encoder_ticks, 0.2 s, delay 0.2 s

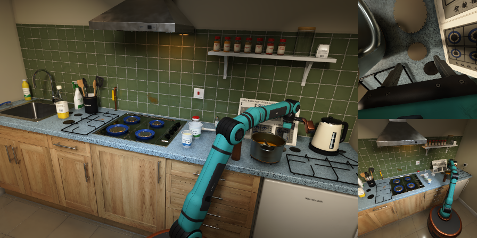R joints 18 20 70 0 89 61, 823 -254 86, 0 0 -100, 98 18 0, 81. Base. Camera -705 -473 720, 76 54 -36, 59 -81 3
2258,2281,2842,2049,3066,2746,81,0,0,2048

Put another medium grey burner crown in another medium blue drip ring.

2255,2279,2891,2049,3020,2755,82,0,0,2048
